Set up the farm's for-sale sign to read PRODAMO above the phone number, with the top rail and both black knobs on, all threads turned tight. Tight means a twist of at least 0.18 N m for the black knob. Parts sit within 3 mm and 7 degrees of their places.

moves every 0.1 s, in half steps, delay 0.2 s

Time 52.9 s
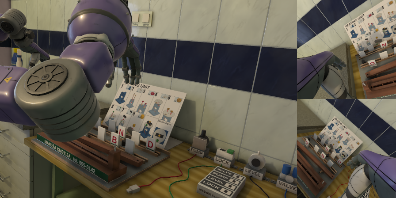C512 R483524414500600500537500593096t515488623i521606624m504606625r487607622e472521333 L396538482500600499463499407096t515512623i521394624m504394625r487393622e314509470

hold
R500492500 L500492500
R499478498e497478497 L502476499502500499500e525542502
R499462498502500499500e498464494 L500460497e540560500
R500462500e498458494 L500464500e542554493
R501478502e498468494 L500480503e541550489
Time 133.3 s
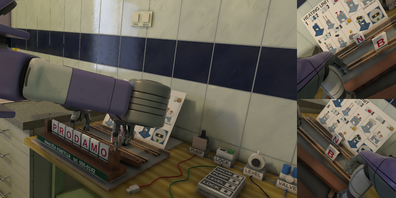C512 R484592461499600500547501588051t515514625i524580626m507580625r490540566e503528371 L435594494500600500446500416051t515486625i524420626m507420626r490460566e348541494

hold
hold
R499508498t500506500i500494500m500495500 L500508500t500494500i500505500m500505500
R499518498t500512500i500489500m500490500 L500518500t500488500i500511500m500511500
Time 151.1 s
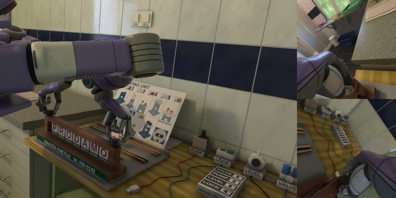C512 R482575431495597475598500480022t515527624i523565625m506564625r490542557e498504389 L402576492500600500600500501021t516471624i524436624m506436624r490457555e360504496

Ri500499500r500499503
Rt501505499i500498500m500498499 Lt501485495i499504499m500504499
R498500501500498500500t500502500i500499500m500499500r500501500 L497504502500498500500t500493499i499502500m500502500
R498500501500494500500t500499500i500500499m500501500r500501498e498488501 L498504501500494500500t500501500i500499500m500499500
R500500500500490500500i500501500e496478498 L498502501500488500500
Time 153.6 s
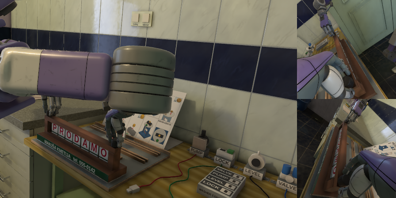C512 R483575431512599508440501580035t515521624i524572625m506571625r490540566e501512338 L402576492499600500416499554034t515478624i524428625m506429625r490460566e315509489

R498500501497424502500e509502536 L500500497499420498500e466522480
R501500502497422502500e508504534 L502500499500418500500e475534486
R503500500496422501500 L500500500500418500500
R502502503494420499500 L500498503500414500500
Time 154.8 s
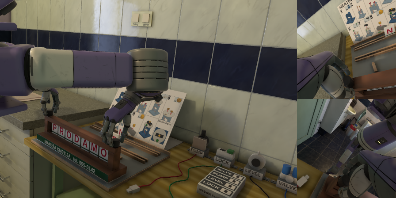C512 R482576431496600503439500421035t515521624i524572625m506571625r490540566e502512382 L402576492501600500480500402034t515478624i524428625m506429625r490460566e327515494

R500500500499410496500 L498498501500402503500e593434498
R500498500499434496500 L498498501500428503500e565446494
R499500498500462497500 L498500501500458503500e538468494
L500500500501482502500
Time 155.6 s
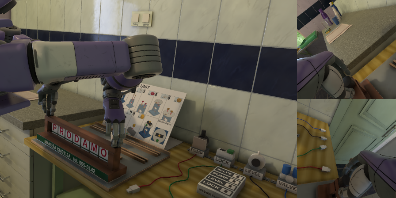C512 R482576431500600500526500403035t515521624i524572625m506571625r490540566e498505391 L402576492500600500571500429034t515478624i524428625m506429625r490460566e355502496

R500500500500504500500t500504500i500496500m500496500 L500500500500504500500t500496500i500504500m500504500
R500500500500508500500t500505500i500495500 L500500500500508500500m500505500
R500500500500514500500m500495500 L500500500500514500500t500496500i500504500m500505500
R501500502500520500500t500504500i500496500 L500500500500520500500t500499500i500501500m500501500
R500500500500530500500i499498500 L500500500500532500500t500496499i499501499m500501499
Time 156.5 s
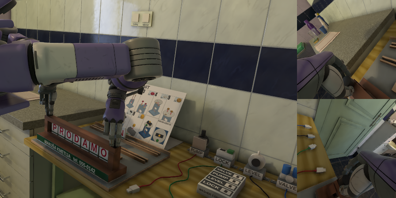C512 R482576431500600500488500401022t515528624i524565625m506565625r490540564e498507390 L402576492500600500539500408022t516472624i523435624m506434624r490460564e348501496

R500500500500616500500i499492498r500500497e518506447 L499500498500616500500r500500497e367522481
R500500500500616500500t501515496 L499500498500618500500i499506499
R500500500500618500500r500500497 L499500498500620500500m500508497r500500497
R499500498500608500500e516502414 L500500497500610500500t501486496
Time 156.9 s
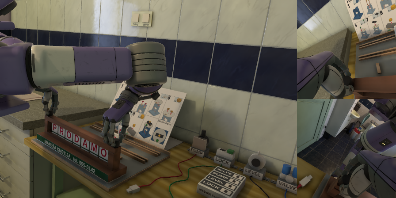C512 R482576431500600500429500430021t515529624i524565625m506565625r490540561e501509384 L402576492500600500474500404021t516471624i524435625m506434625r490460561e332502494

R499500498502598499500 L502500499499598498500
R500500500502592499500t500514496i499494498m500494498r500501498 L499502498499592498500r500499498
R500500500501582502500t500512497m500495499e503502423 L499502498499584498500
R500500500501576502500t500511497i499495499m500496499r500501498 L500502500500578500500e489514496
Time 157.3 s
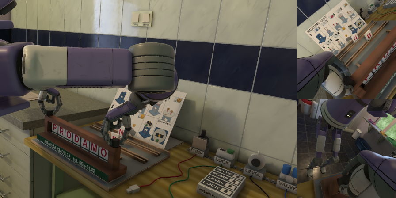C512 R482576431501600500400501499021t516528624i524564625m506564624r490540559e504509367 L402576492499600500414499448021t515471624i523435625m506434624r490460558e310508486

R500500500500578500500r500501499 L500500500500578500500r500499499
R500500500500578500500t500510497i499496499r500501499 L500500500500578500500
R500502500500578500500t500509498m500497499r500501499 L502502499500580500500
R500500500500578500500t500508498r500501499 L502502499500580500500r500499499
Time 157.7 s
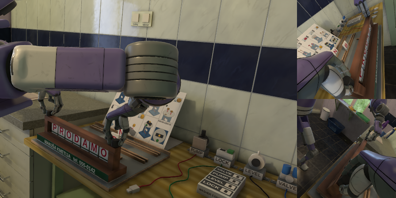C512 R482576431500600499415501552022t515528624i524565625m506564625r490542556e504509352 L402576492500600500400500502021t515471624i523436625m506435624r490458557e306510484

R500500500500580500500t500510498e486496448 L500502500500582500500
R500500500501580502500t500512497i499495499m500496498 L500502500498582501500
R500502500500580500500m500495498 L500502500500582503500
R500502500500580500500t501512497 L502502499501580502500
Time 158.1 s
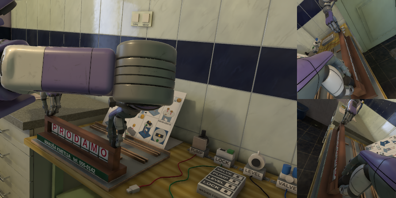C512 R482576431500600499455501589022t515528624i524565625m506565625r490543555e502510340 L402576492501600500416500555021t516471624i523436625m507435624r490457556e313510488

R500502500500580500500 L499502498500580500500
R501502502500584500500 L499502498500584500500
R501502502500592500500t502510498i499496499m500496499e511522532 L500502500501592502500m499506498e583498518
R501500502502600499500 L500502500501600502500
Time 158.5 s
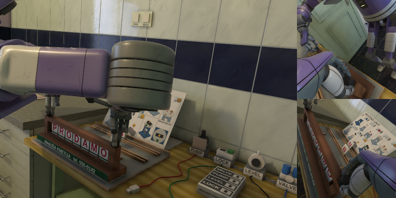C512 R482576431500600499516501599022t514528624i524564625m506565625r490543555e501510337 L402576492501600500465501594021t516472624i523436625m507435624r490457556e329511495

R501502502500610500500t502509498 L500502500501608502500e591494512
R501500502499618498500e519484630 L500502500501616502500
R501500502499622498500t501508498i500497499m500497499 L500500500502620503500
R501502502499622498500t501507498e497496641 L500500500502622503500e568486497
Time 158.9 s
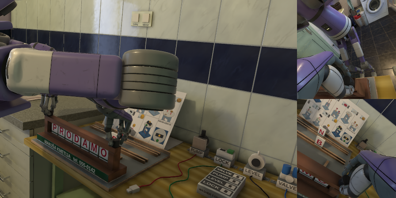C512 R482576431499600500572501569022t515528624i524565625m506565625r490543555e503512346 L402576492501600499528500596021t517472624i523436625m506436624r490457556e342511497

R500502500497622500500i500498499m500498499r500500501e486480632 L500502500501622502500
R500500500496618498500t502508498m500497499e473456622 L498500501501620502500
R500500500496598498500t503512497i499496499m500495498e472450593 L498500501503598500500
R500500500497570500500t503516496i499493499m500493498e479468555 L498500501503568500500e515468494
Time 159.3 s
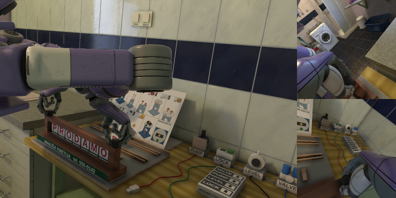C512 R482576431499600501600501492022t514527624i524565625m506565625r490543556e503510373 L402576492500600499591500542021t517472624i523436625m506436624r490457556e356509497

R500500500497538500500i499493498 L497500500503538500500
R500500500497516500500t503516496i499492498m500492498
R500500500t502515496i499493498m500493498r500500499 L498500501t498485495i499506498
Rt502512497i499495499m500495498
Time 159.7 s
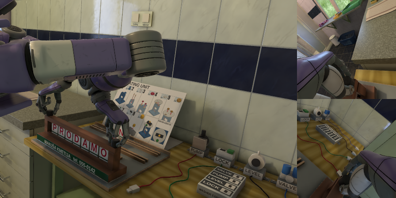C512 R482576431500600500588500452021t515528624i524564625m506564625r490543556e499503386 L402576492500600500600500501021t517472624i523436625m506436624r490457556e360504496

Rt501509498i499496499m500496498 Lt498488497i499505499m500504499
R500500500500496500500t500503499i500498499m500498499r500500501 L498500501500496500500t500495499i500502500m500502500
R500500500500492500500t500499500i500500499m500500501r500500501 L498500501500492500500t501500500i500499500m500499500
R500500500500488500500t500499500i500501500m500501500 L498500501502488499500t501501500i500499500
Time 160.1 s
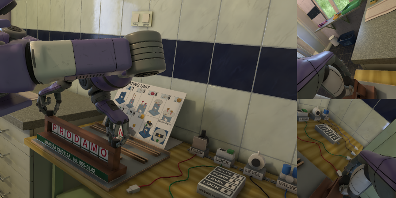C512 R482576431500600500587500451022t515528624i524564625m506565625r490543555e499503386 L402576492500600499600500501021t516472624i523436625m506436624r490457556e360504496

R500500500500482500500t500499500i500502500m500502500 L500500500503482500500t501501500i500498500m500498500
R500500500500470500500t500498500i500502501m500503500 L500500500500468500500t501502500i500497500m500498500
R500500500500456500500t500495500i500505500m500506500r500500501 L500502500500454500500t501503500i500496500m500496500e496500501
R500500500500434500500t500496500r500498504e511486454 L498502501500434500500t501503500
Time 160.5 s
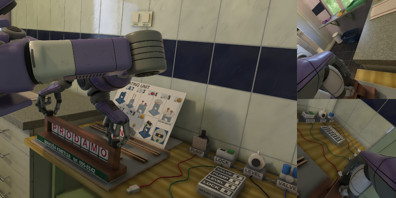C512 R482576431500600500592500461025t515526624i524566625m506566625r490543556e499503385 L402576492500600500599500512025t517474624i523434625m506434625r490457556e360504496

R500500500500412500500m500503500r500497506 L498500501500414500500t500502500r500500501
R500500500500398500500r500498507e517494405 L500498500502396499500t499501500i500498500m500498500r500501505e459516505
R500500500500388503500r500499505 L499500498502386499500t498501500e446512505
R499500498500382503500i499501500r500500503e509532354 L499500498500384500500r500501505
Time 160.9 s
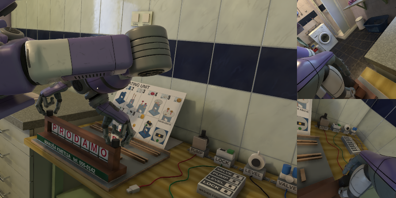C512 R482576431500600500599500511034t515522624i524571625m506572625r490541561e501501377 L402576492500600500581500559031t517477624i523431625m506431625r490457556e357506497

R499500498500382500500r500500502 L500500500499384498500r500501505e419506498
R502500499502390499500 L500500500499390498500i500499500m501499500r500501505
R500498500503400500500 L500500500499400498500r500501504e414500488
R502502499500408503500 L499502498500410500500
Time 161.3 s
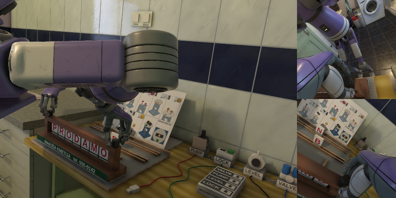C512 R482576431500600499559501580035t515522624i523572625m506572625r490540565e503505351 L402576492500600500511500599033t516478624i523429625m506429625r490459563e344508497

R503500500500414503500 L499500498500416500500
R503500500501422502500e497514485 L500500500500422500500
R501500502501424502500 L500500500500424497500
R503500500501424502500e507520512 L500500500500424497500e437496475
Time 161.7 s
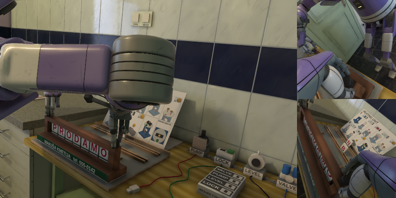C512 R482576431500600499499501600035t515522624i523572625m506572625r490540566e500508337 L402576492499600500450500586034t516478624i523428625m507428625r490460566e328509494

R501498502503420500500e509528523 L499498498499422498500e464494482
R499500498500418500500e512528536 L500498497500420500500
R498500501500418500500 L502498499502420499500
R498500501500420500500 L500500497499422498500e456518478
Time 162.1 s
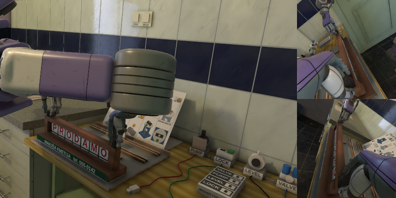C512 R482576431500600500447500585035t515522624i523572625m506572625r490540566e501512339 L402576492499600500412499547034t516478624i523428625m507428625r490460566e315508489

R498498501500420500500e508502538 L502500499499422498500e464530482
R500500500500422500500e506504535 L500502500500422500500e475536486
R501502502500420500500 L501500502500420500500
R501502502497416500500e503498582 L501500502500416500500
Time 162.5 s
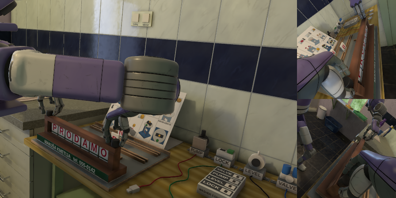C512 R482576431500600501410500544035t515522624i523572625m506572625r490540566e504515350 L402576492500600500400500494034t516478624i523428625m507428625r490460566e307511484

R500502503497412500500 L502498503502410499500e522508516
R501500502500408500500 L500498503500406497500
R500502500500398500500e489490583 L501500502499396498500
R500500500500388497500 L501498502500386500500
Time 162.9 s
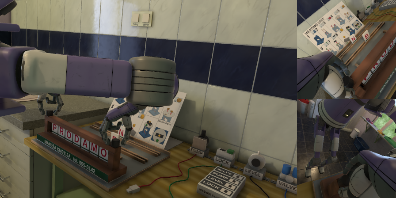C512 R482576431500600500401500485035t515522624i523572625m506572625r490540566e505515365 L402576492499600500421499438034t516478624i523428625m507428625r490460566e308514485

R501500502500384497500e481480579 L502500503501382502500
R500502500499382498500 L500502503501382502500e633500539
R500498500499380498500e480468557 L500500500501380502500e635486525
R500500500499380498500e480462544 L500500500500380503500e625454512
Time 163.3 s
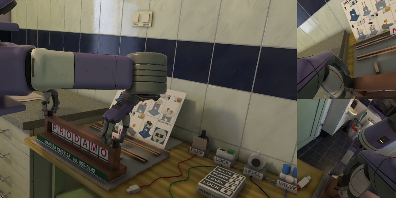C512 R482576431500600501440500420035t515522624i523572625m506572625r490540566e502514381 L402576492501600499488499401034t516478624i523428625m507428625r490460566e326514494

R501498502500400500500e483456530 L500500500500398503500e602438500
R500500500498426501500 L498500501500422503500e568446495
R500498500500458500500 L498498501501454502500e538468494
R499502498
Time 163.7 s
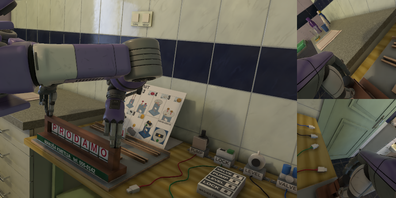C512 R482576431500600500513500401035t515522624i523572625m506572625r490540566e498507391 L402576492500600500560500420034t516478624i523428625m507428625r490460566e350507497

R500500500500496500500
R500502500500500500500 L500502500498500501500
L500500500
Rt500501500m500499500 Lt499500500
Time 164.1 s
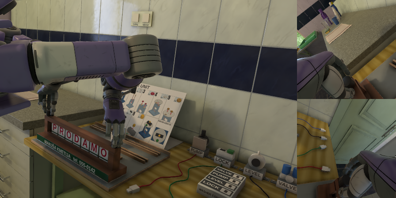C512 R482576431500600500526500403035t515522624i523572625m506572625r490540566e497505391 L402576492500600500570500429034t516478624i523428625m507428625r490460566e354503496

R500500500500504500500t500504500i500496500m500495500 L500500500500504500500t499496500i500503500m500504500
R499500498500506500500 L500500500500506500500
R500500500500512500500t500504500m500495500 L500500500500510500500t500496500i500503500
R500500500500516500500t500504500i500496500 L500500500500516500500t500496500i500503500m500504500
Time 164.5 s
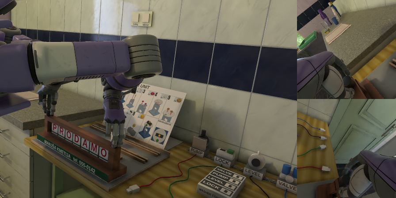C512 R482576431500600500524500403031t515524624i523570625m506569626r490540566e497505391 L402576492500600500569500428031t515476624i523430625m507430625r490460566e354503496

R500500500500528500500i500499500m500498499e500498500 L500500500500528500500i500503500
R500500500500540500500t500507498i500497499m500496498r500500498 L500500500500542500500t501500500i500499500m500499500e479490498
R500500500500562500500t501509498i500497499m500495498r500500497 L500500500500562500500t501495499i500501500m500500499r500500499
R500500500500584500500t501508498m500496499 L500500500500582500500t500489497i500503499m500503499r500500497
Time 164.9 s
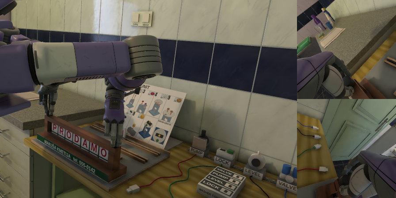C512 R482576431500600500509500400024t515527624i523566625m506566625r490540566e498505391 L402576492500600500558500418024t515473624i523433625m507434625r490460566e353503496

R499500498500600500500t501508498m500495498r500500497e515514467 L499502498499598498500t500484496i499506499m499506498e411498491
R499500498500612500500t501510497i499496499m500495498r500500497 L499500498499612498500t500485496r500500497e378512483
R500500500500618500500t502512497m499494498 L499500498500618500500t500485496i499505499m500507498r500500497
R500500500500618500500t502514496i499495499m499493498r500500497e521508420 L499500498500620500500i500506499m500508498
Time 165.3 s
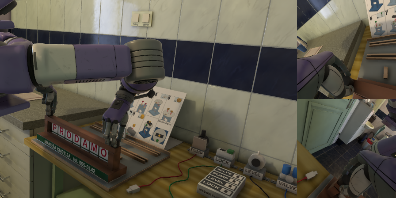C512 R482576431500600500450500413022t515528624i524566625m507565625r490540562e499507388 L402576492500600500501500400022t516471624i523434625m506434624r490459563e341501496

R499500498500610500500 L499500498500612500500r500500497
R499500498500602500500t501513497i499494499r500501497e513502413 L499500498500604497500r500500497
R499500498501592502500t500515496m500493498 L499500498499590498500i499506498
R500500500503586500500r500501498e504496420 L500500500499584498500r500499498
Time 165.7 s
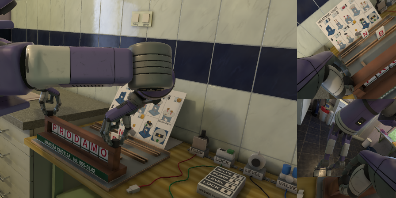C512 R482576431500600499403500477021t516528624i523565625m506564625r490540559e503509373 L402576492499600500428499430021t516470624i524435625m506434625r490459560e315506489

R500500500502580499500r500501498 L500500500500582500500e483512490
R500500500500576500500t501514497m500494498r500501499 L501500502500578500500e494522502
R498500501500576500500t500507498i500498499m500497499r500501499 L501502502500578500500i500504499r500499499
R500500500500580500500t500508498e494502462 L501500502500580500500e518520514
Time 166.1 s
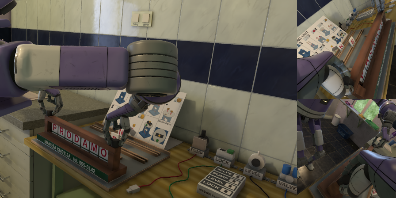C512 R482576431501600500407501536021t515528624i523565625m506564625r490542556e504509357 L402576492499600500402499482021t516471624i523436624m506434625r490459557e306509484

R500500500500580500500t500507498r500501500 L500500500500580500500e529524519
R500500500503580500500t500509498 L500502500500580500500t499486496m500506498r499499499
R500500500503580500500t501513497i499496499m500495498e489512451 L502502499500580500500
R500500500501580502500t501515496i499495499m500493498e493524460 L502502499500582500500
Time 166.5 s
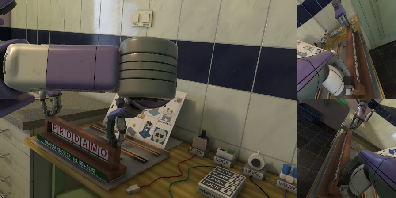C512 R482576431501600499439501580022t515528624i523565625m506564625r490543556e502508344 L402576492500600500407500536021t517471624i524435625m506435625r490458557e309514486

R500502500498580501500 L500502500501582502500
R500502500498582501500t502515496i500494499 L500502500501582502500
R500502500500582500500t502514496 L502502499500582503500
R501502502500588500500t502512497i500495499 L502502499500588503500t499487496i499503499e585496524
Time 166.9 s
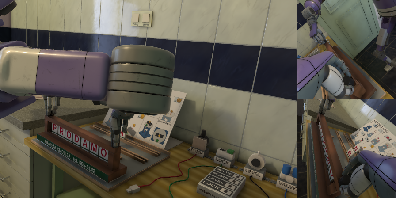C512 R482576431500600499498501600021t514528624i523565625m506564626r490543556e500512336 L402576492501600500447500585021t517471624i524436625m506435625r489457556e323515493

R501502502499596498500t502510498i499497499m500494498 L502502499502596503500
R501502502499606498500t502508498i499498499m500495498 L500502500502606503500m500505498e591490515
R501502502499614498500t502506499i499499500m500497499 L500500500502612503500t498485496i499504499m500506498e592484510
R501502502500618500500t502505499i500499500r500499501 L500500500501616502500t498484496
